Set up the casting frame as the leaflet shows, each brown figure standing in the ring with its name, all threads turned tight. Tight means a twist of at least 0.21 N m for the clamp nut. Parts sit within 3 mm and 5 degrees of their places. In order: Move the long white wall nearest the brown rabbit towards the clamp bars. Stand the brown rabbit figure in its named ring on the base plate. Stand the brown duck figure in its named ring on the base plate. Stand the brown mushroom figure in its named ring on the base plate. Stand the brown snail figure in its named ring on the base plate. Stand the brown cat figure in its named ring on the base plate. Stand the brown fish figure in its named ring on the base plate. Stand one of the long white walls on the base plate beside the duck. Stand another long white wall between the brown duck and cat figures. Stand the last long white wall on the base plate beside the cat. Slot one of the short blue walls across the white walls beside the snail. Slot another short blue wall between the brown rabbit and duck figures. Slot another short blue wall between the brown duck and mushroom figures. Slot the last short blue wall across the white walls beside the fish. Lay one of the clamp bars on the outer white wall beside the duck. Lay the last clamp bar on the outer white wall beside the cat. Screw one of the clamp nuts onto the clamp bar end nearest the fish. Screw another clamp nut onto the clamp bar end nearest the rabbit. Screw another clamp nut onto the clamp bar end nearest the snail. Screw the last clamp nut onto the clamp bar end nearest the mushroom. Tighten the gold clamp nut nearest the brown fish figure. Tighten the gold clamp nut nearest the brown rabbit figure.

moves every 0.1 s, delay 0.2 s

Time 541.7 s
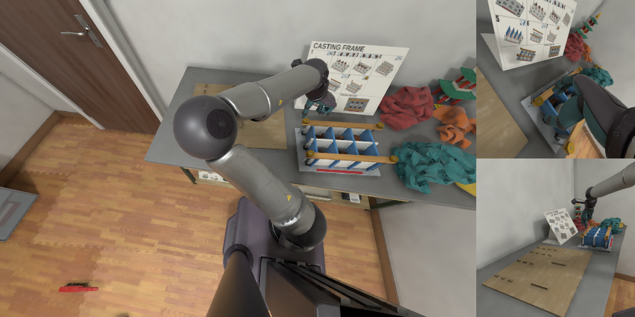C563 R573619360500600501592500538057t515511624i524583625m506584626r490540566l479539559e486551289

R491486461499476500500
R494496473499482500500
R497500483499489500500e506495477
Re500500490
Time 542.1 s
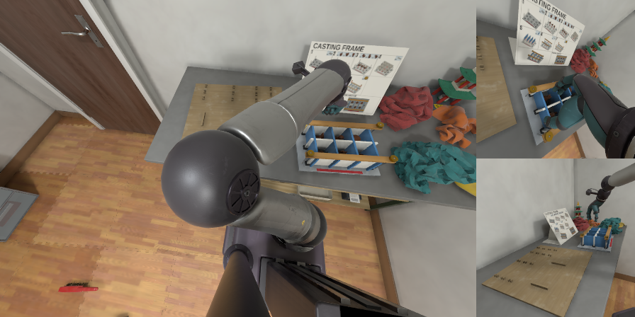C563 R569610347500600501578499563060t515509624i524584625m506584625r490540566l479539559e491540265

R500500496
R500500498500499500500
hold
R501500499
